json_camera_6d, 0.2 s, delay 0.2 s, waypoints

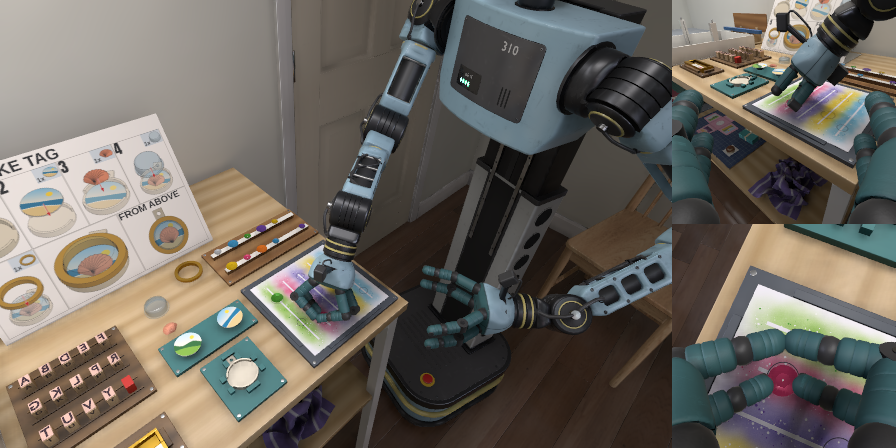R -34 188 781, -28 95 12, -91 -30 28, 0, tips 19 -6 108, 19 8 108, -19 14 109, -19 -15 109. L 166 142 719, -99 -4 10, 10 -64 76, 112, tips 19 66 131, 19 -66 131, -19 -66 131, -19 66 131. Base. Camera 1500, 4 -75 -66
{"right": {"position": [-0.034, 0.188, 0.781], "rotation": [-0.299, 0.029, -0.954, -0.914, -0.298, 0.277], "gripper": 0.000, "thumb": [0.019, -0.006, 0.108], "index": [0.019, 0.008, 0.108], "middle": [-0.019, 0.014, 0.109], "ring": [-0.019, -0.015, 0.109]}, "left": {"position": [0.166, 0.142, 0.719], "rotation": [-0.029, -0.765, -0.643, 0.104, -0.642, 0.760], "gripper": 0.112, "thumb": [0.019, 0.066, 0.131], "index": [0.019, -0.066, 0.131], "middle": [-0.019, -0.066, 0.131], "ring": [-0.019, 0.066, 0.131]}, "base": [0.000, 0.000, 0.000]}

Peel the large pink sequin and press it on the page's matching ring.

{"right": {"position": [-0.035, 0.191, 0.783], "rotation": [-0.299, 0.029, -0.954, -0.913, -0.298, 0.277], "gripper": 0.000, "thumb": [0.019, -0.006, 0.108], "index": [0.019, 0.007, 0.107], "middle": [-0.019, 0.011, 0.107], "ring": [-0.019, -0.012, 0.107]}, "left": {"position": [0.166, 0.142, 0.720], "rotation": [-0.029, -0.766, -0.642, 0.104, -0.641, 0.760], "gripper": 0.112, "thumb": [0.019, 0.066, 0.131], "index": [0.019, -0.066, 0.131], "middle": [-0.019, -0.066, 0.131], "ring": [-0.019, 0.066, 0.131]}, "base": [0.000, 0.000, 0.000]}
